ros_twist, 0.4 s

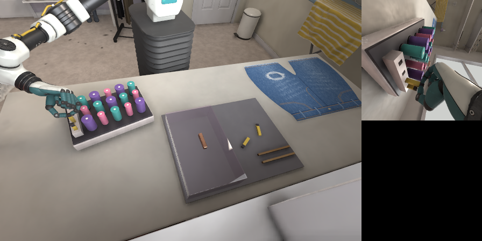R 520 -576 120, 82 4 -57, -4 100 0, 2, tips 18 34 107, 18 56 108, 7 45 62, -10 43 56, -22 42 51. Base. Camera 988 -417 621, -49 31 -82, 45 89 8

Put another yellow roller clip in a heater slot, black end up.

twist: {linear: {x: -0.007, y: 0.000, z: 0.000}, angular: {x: 0.01, y: -0.14, z: 0.00}}
gripper: {position: 0.000}
thumb: {thumb_x: 0.001, thumb_y: -0.006, thumb_z: 0.003}
index: {index_x: 0.000, index_y: 0.004, index_z: 0.003}
middle: {middle_x: 0.000, middle_y: 0.000, middle_z: 0.000}
ring: {ring_x: 0.000, ring_y: 0.000, ring_z: 0.000}
little: {little_x: 0.000, little_y: 0.000, little_z: 0.000}
cmd_vel: {linear: {x: 0.000, y: 0.000}, angular: {z: 0.000}}
